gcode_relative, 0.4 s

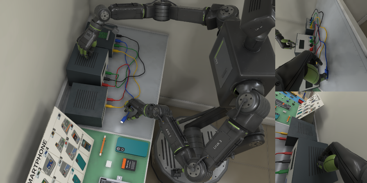R 657 -209 165, 5 4 -100, 68 73 6, 0, tips 15 38 124, 16 56 126, 6 43 74, -10 41 66, -21 39 59. L 465 45 29, 59 14 -79, -27 96 -3, 17, tips 15 -25 124, 15 -70 125, 6 -44 74, -10 -41 64, -22 -40 57. Base. Camera 562 750 1345, -10 -53 -84, -100 5 8

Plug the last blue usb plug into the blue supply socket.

T2 G91 G1 X7.8 Y1.8 Z8.0 A0.1 B0.8 C4.8 S17.3
T2 M100 (thumb) 0.4 -1.4 -0.1
T2 M100 (index) -0.3 1.3 -0.1
T2 M100 (ring) 0.0 1.1 1.4
